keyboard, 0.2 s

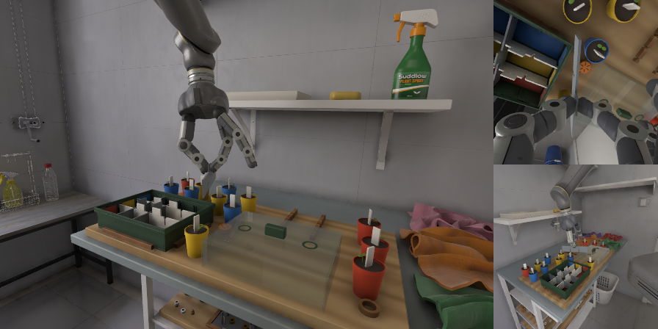R -82 108 549, 12 98 -17, 99 -12 -2, 0, tips 0 -11 175, 30 95 176, 0 10 177, -30 97 175. Base. Camera 294, 1 19 98, 100 -3 0

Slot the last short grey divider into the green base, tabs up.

> a49 f10 w2 e16 ring 0 -2 1
